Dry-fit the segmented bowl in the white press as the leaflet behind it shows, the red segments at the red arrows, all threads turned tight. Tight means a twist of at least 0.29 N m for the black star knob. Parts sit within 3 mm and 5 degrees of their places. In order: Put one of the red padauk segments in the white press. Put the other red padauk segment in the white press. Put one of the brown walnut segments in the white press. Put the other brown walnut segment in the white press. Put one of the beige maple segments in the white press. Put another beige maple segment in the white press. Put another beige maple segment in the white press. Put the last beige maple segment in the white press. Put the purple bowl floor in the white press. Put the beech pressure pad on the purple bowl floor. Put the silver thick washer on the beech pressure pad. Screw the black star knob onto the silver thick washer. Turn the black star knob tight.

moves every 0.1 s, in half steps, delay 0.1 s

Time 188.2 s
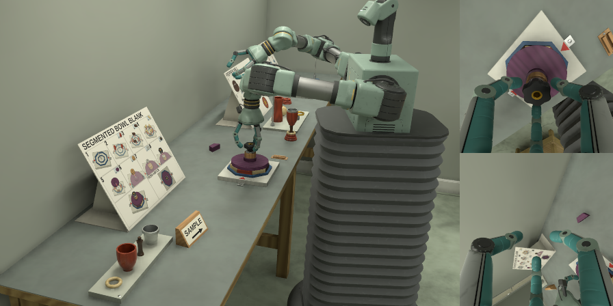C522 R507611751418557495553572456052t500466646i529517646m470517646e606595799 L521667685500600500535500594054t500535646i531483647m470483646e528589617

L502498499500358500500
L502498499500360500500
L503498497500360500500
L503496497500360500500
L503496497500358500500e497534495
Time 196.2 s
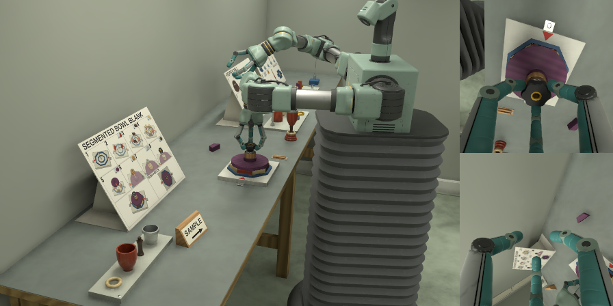C522 R506611751418557495554572456052t500466646i529517646m470517646e606595799 L521668686500600500406500466040t500527646i524486646m475485646e527600615

L503496497500634500500
L503496497500640500500
L503496497500642500500
L503496497500642500500
L503496497500642500500
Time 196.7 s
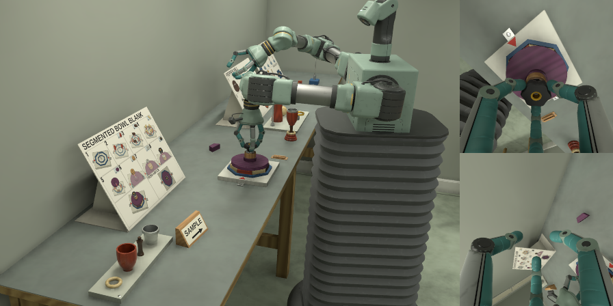C522 R506611751418557495553572456052t500466646i529517646m470517646e606595799 L521668686500600500419500559040t500528646i525486646m476485646e527594617

L501496496500642500500
L501496496502642501500
L501496496501642502500
L501496496501642502500
L501496496499644502500e503490505
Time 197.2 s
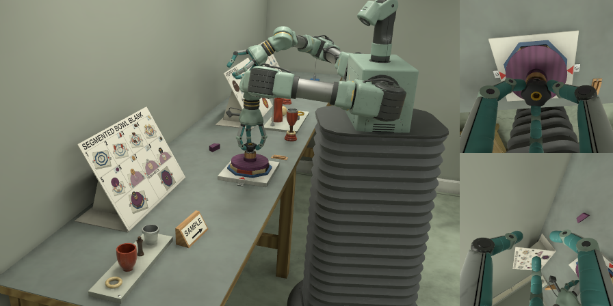C522 R507611751418557495553572456052t500466646i529517646m470517646e606595799 L522668686500600500509500600040t500528646i525486646m476485646e528589618

L501496496500644500500
L501496496500642500500
L501496496500642500500
L501496496499642502500
L501496496499642502500
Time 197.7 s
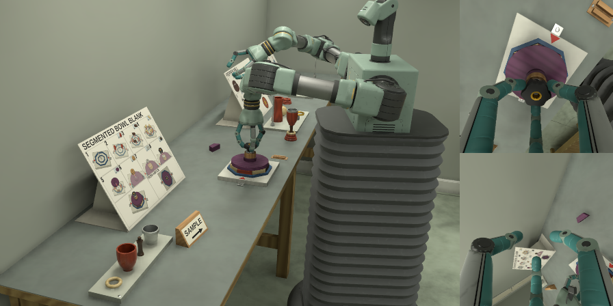C522 R506611751418557495554572456052t500466646i529517646m470517646e606595799 L522668686500600500591500542040t500528646i525486646m476485646e528586619

L501496496500640500500i469516482
L501496496500622500500
L501496496500598500500t500481492i475513488m524515488
L501496496500560500500t500493498i491505497m509505497
L501496498500528500500t500501500i501500500m500499500
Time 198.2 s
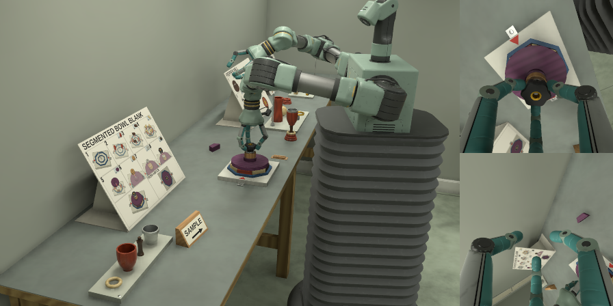C522 R507611751418557495553572456052t500466646i529517646m470517646e606595799 L522668686500600500590500456041t500528646i525486646m476485646e529584619

L501496498500498500500t500502500i502499500m498499500
L501496498500478500500t500503500i502499500m498499500
L502496499500452500500t500503500i503498500m497498500
L502498499500426500500t500504500i503498500m496498500
L503498497500398500500i502498500m496499500
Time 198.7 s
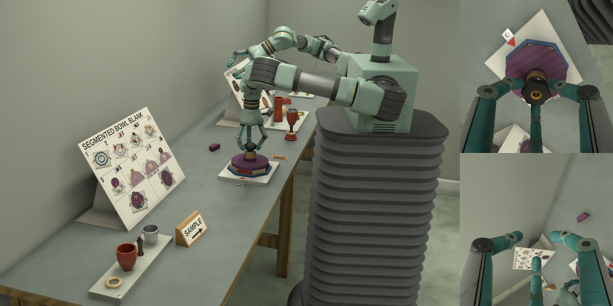C522 R506611751418557495554572456052t500466646i529517646m470517646e606595799 L521668686500600500594500465049t500532646i529484647m473483647e529584620

L503498497500376500500
L503498497502364501500t500501500
L502498499502360501500
L502498499500358500500e497520497
L503498497500358500500
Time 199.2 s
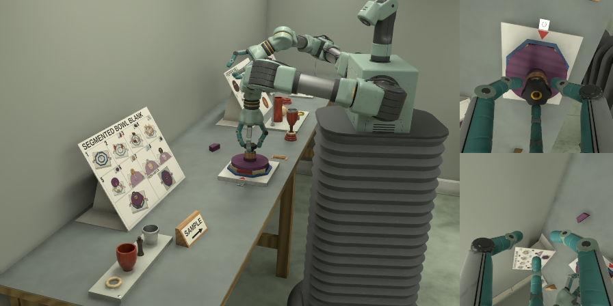C522 R507611751418557495553572456052t500466646i529517646m470517646e606595799 L521668686500600500585500553054t500535646i530483647m470482647e528586618

L503498497500358500500
L503496497500358500500
L502498499500358500500
L501496498500358500500e497526497
L501498498500358500500
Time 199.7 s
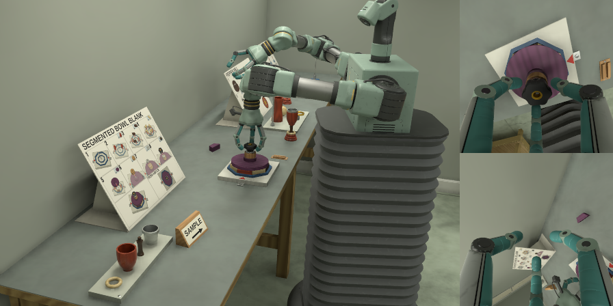C522 R507611751418557495553572456052t500466646i529517646m470517646e606595799 L522668685500600500498500600055t500535646i530483647m470482647e528590617

L503498497500360500500t500496500i496502500m504503500
L502498499500372500500
L502496499500392500500t500495500i496502500m504503500
L502498499500430500500t500495500i496502500m505503500
Lt500498500i496502500m505503500
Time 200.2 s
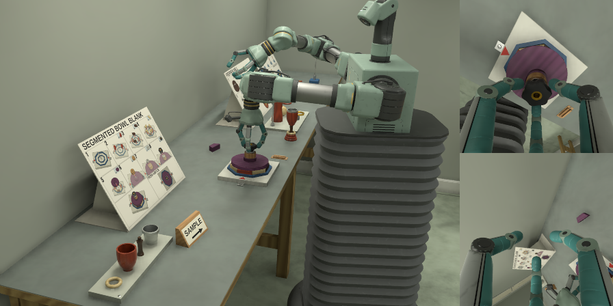C522 R507611751418557495553572456052t500466646i529517646m470517646e606595799 L521668686500600500416500555046t500530647i527485647m473484647e527595616

Li499501500m502502499
L501498496500498500500t500490497i487507495m513508494
Lt500480492i475514487m525515487
Lt500474488i468518481m532519481
Li470517482
hold
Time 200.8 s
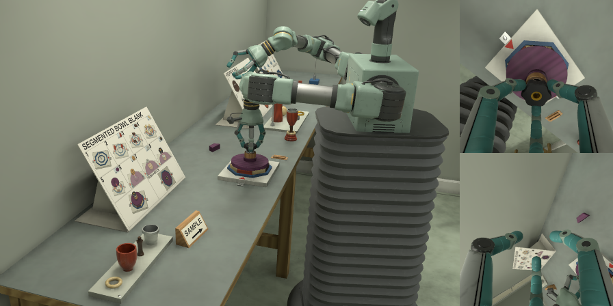C522 R506611751418557495553572456052t500466646i529517646m470517646e606595799 L521668686500600500414500550040t500528646i524486646m475486646e527595616

L503496497499512502500
L503496497499534502500
L503496497500566500500
L503496497500598500500
L503496497500622500500
L503496497500634500500
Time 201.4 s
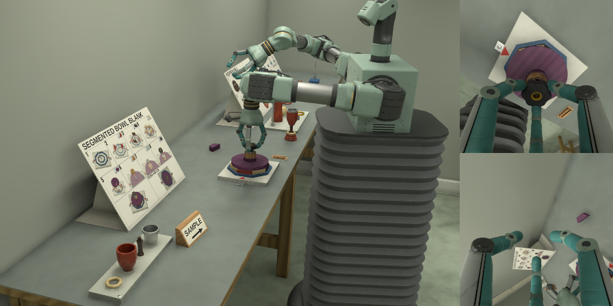C522 R506611751418557495554572456052t500466646i529517646m470517646e606595799 L521668686500600500440500580040t500528646i524486646m475486646e527592617

L503496497500640500500
L503496497500640500500
L503496497502640501500
L503494497502640501500
L503494497500640500500
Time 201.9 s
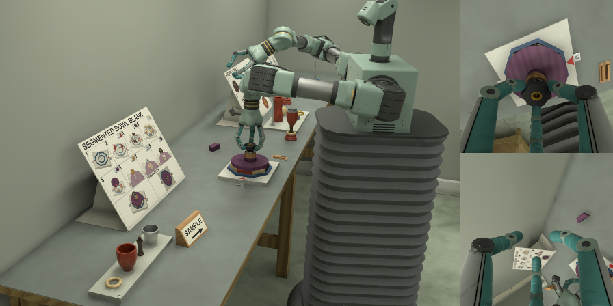C522 R506611751418557495553572456052t500466646i529517646m470517646e606595799 L521668686500600500545500590040t500528646i524486646m475486646e528588618

L503494497499640502500
L501494496499640502500
L501494496502640501500
L501494496500640500500
L501494496500640500500i472519482m532516481
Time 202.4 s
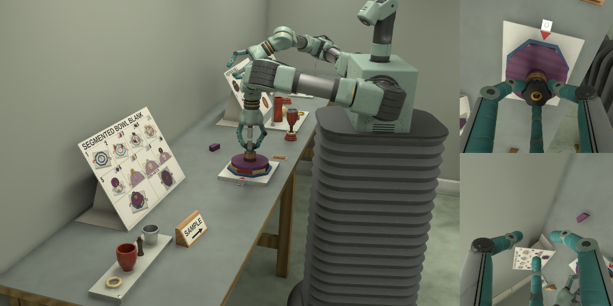C522 R507611751418557495553572456052t500466646i529517646m470517646e606595799 L521668686500600500598500520040t500528646i523485646m475487646e529585619

L502494494499624502500
L502494494500596500500
L502494494500566500500
L501494496500544500500i474524482m534511481
L501494496502528501500i476527482m535508482
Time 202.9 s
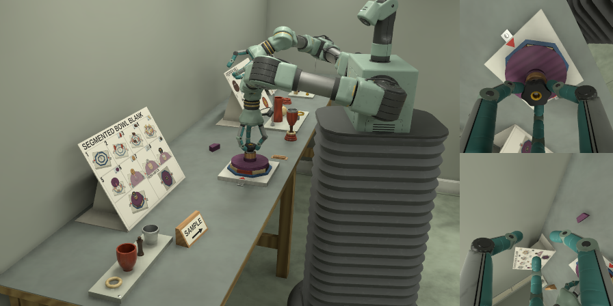C522 R506611751418557495554572456052t500466646i529517646m470517646e606595799 L522668686501600500586500449040t500528646i521480646m473491646e529583620

Li477529482m536507482
Li477530482m536506482
L501494498499504502500m537505481
Li478531481m537504481
hold
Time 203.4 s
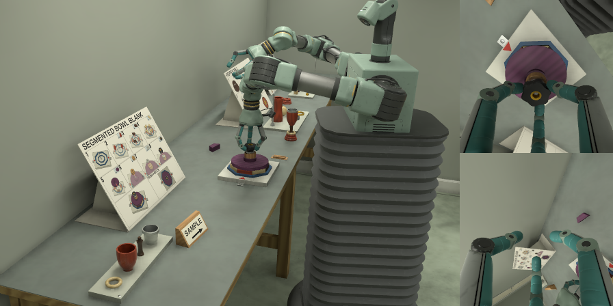C522 R506611751418557495554572456052t500466646i529517646m470517646e606595799 L521668685500600500582500442040t500528646i521481646m474491646e529583620

Lt500482493i479524486m529507487
L503494497500502500500t500494498i493508497m510502497
L503494497500500500500t500501500i500499500m499501500
Lt500502500i501498500m498499500
L503492497t500502500i502499500m497499500
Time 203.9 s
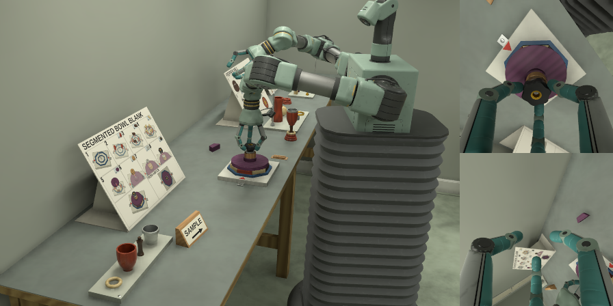C522 R506611751418557495554572456052t500466646i529517646m470517646e606595799 L521668685500600500582500443045t500530646i523479646m472490646e529583620

L502476499500502500500t500503500i503499500m497498500
L502456494500504500500t500504500i505500500m497496500
L498438479501502502500t500512500i512498500m491491500
L494428457501496504500t500519500i518494500m485487500
L486428427504484509500t500517500i516495500m486488500e501454423
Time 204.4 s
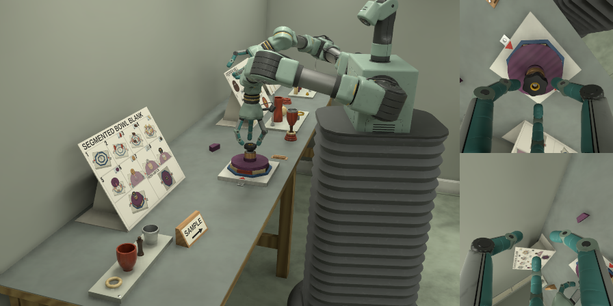C522 R506611751418557495553572456052t500466646i529517646m470517646e606595799 L521659683499600500582501442068t500543646i535477647m463482647e530576616

L481430405504472514500t500510500i511496500
L478436390508458521500i505499500
L477440383511448526500
L476444381515442529500i501500500
L477446379516440530500
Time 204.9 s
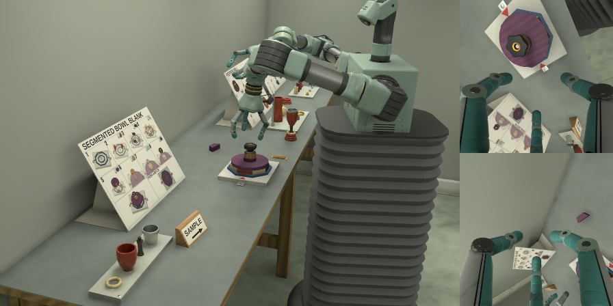C522 R506611751418557495554572456052t500466646i529517646m470517646e606594799 L515645659481598505594520473089t500553646i545474647m454474646e533566592

L477446379521442529500
L477448379523442528500
L477448379528442527500
L477450379528444527500
L475450378532444528500
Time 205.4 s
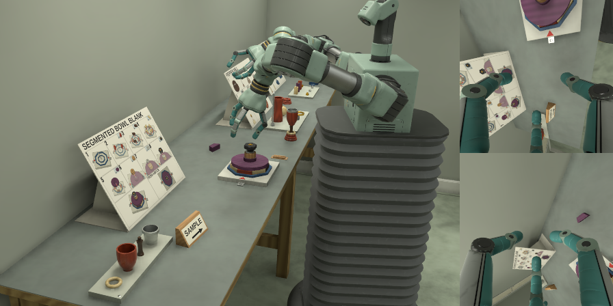C522 R506611751418557495553572456052t500466646i529517646m470517646e606595799 L509635636461591509591538515089t500553646i545473647m454474646e543562563

L477450379534446526500
L477450379536448525500
L477450379538450526500
L475450378540452526500
L475450378543452525500
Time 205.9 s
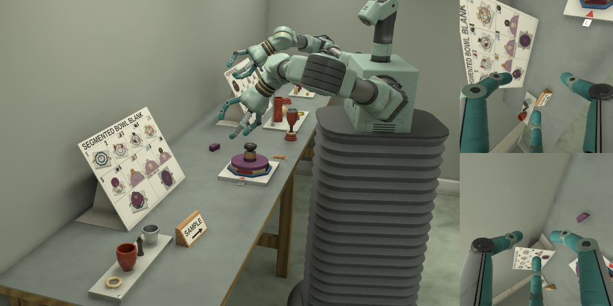C522 R507611751418557495553572456052t500466646i529517646m470517646e606595799 L503624611440579513570543557089t500553646i545473647m454474646e560569536

L475450378545454523500
L474450380547456524500
L477454385546462522500
L478456394542466520500
L482464412533476516500
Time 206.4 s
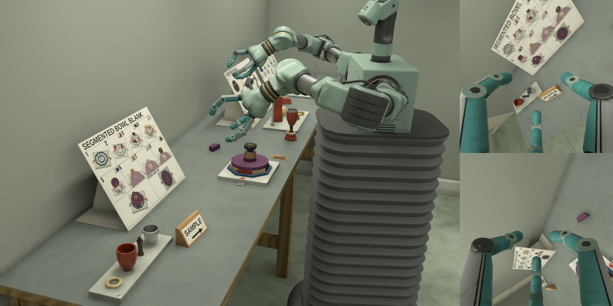C522 R507611751418557495553572456052t500466646i529517646m470517646e606595799 L496614586424563516541527587089t500553646i545473647m454474646e581584519

L486470432522484510500
L493482460511492505500
hold
L501494496
hold
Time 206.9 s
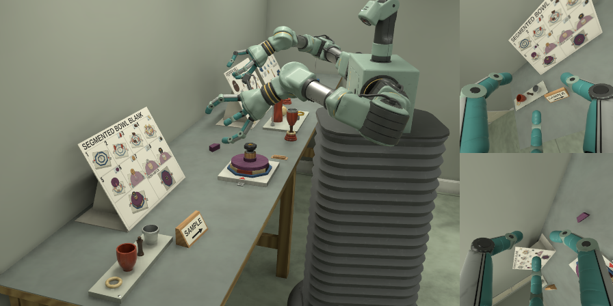C522 R506611751418557495554572456052t500466646i529517646m470517646e606595799 L494611577420558517534520592089t500553646i545473647m454474646e588588515

hold
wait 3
L503498503
hold
hold
L502498501
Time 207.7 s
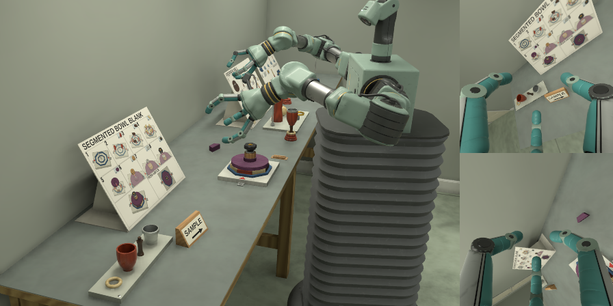C522 R506611751418557495553572456052t500466646i529517646m470517646e606595799 L494610577420558517534520592089t500553646i545473647m454474646e587588515

hold
hold
hold
hold
hold
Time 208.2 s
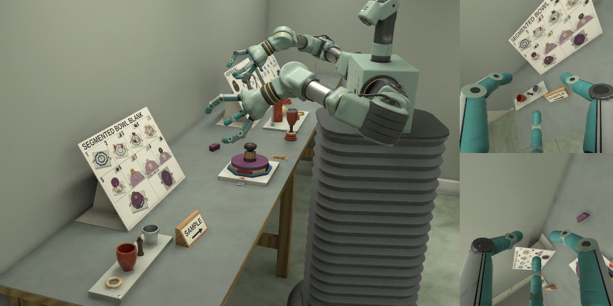C522 R506611751418557495553572456052t500466646i529517646m470517646e606595799 L494611577420558517534520592089t500553646i545473647m454474646e587588515

hold
hold
hold
hold
hold
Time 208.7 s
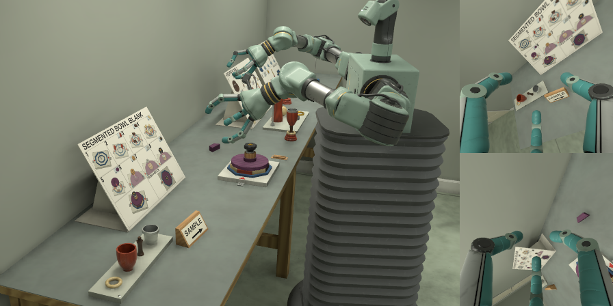C522 R506611751418557495553572456052t500466646i529517646m470517646e606595799 L494611577420558517534520592089t500553646i545473647m454474646e587588515

done
